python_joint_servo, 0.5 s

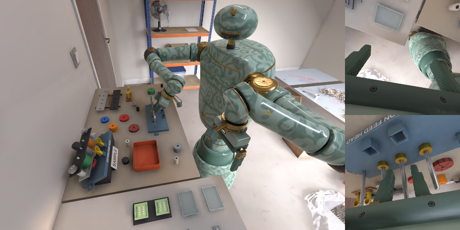R joints 96 18 -102 124 101 -129 -6, 432 -79 956, 53 -22 -82, 38 93 -1, 31. L joints 85 92 -54 134 157 -135 95, 301 380 1087, 0 0 -100, 0 -100 0, 110. Torso joints 314. Base. Camera 579 651 1528, -26 -73 -63, -95 32 2
right.servo_j([1.679, 0.321, -1.780, 2.167, 1.761, -2.260, -0.097])
right.gripper.move(0.031)
left.servo_j([1.487, 1.602, -0.939, 2.344, 2.748, -2.355, 1.667])
left.gripper.move(0.110)
torso.move(0.314)
base.move(0.000, 0.000, 0.000)

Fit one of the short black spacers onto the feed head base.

right.servo_j([1.871, 0.344, -1.711, 2.134, 2.023, -2.267, -0.065])
right.gripper.move(0.034)
left.servo_j([1.490, 1.599, -0.935, 2.342, 2.758, -2.365, 1.676])
torso.move(0.313)
